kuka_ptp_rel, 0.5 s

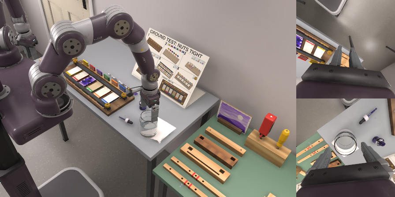R joints 19 35 34 91 1 20 -1, 419 -314 963, 0 0 -100, 33 94 0, 93. L joints 51 16 42 110 3 12 -28, 244 407 998, 1 -1 -100, -42 91 -1, 26. Torso joints 849. Base. Camera -209 -896 1828, 54 50 -68, 70 -72 2

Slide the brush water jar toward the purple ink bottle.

R: PTP_REL {A1 0.06, A2 1.92, A3 0.34, A4 -1.21, A5 -0.81, A6 -0.90, A7 0.21}
